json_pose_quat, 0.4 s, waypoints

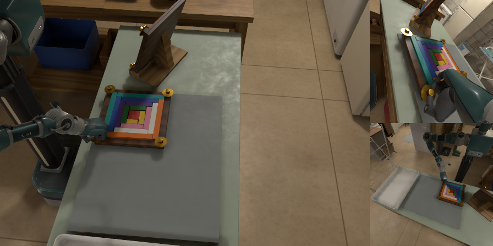R 328 -214 47, -4 -3 -100, 74 67 -5, 8, tips 18 30 106, 18 62 109, 7 44 63, -10 42 56, -22 42 51. Base. Camera 750 -902 1144, -7 59 -81, 99 12 -1
{"arm": {"position": [0.328, -0.214, 0.047], "rotation": [0.010, -0.407, -0.913, 0.021], "gripper": 0.008, "thumb": [0.018, 0.030, 0.106], "index": [0.018, 0.062, 0.109], "middle": [0.007, 0.044, 0.063], "ring": [-0.010, 0.042, 0.056], "little": [-0.022, 0.042, 0.051]}, "base": [0.000, 0.000, 0.000]}

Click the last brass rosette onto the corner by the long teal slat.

{"arm": {"position": [0.328, -0.214, 0.048], "gripper": 0.014, "thumb": [0.018, 0.026, 0.106], "index": [0.017, 0.069, 0.108], "middle": [0.007, 0.043, 0.071], "ring": [-0.010, 0.041, 0.062], "little": [-0.021, 0.040, 0.055]}}
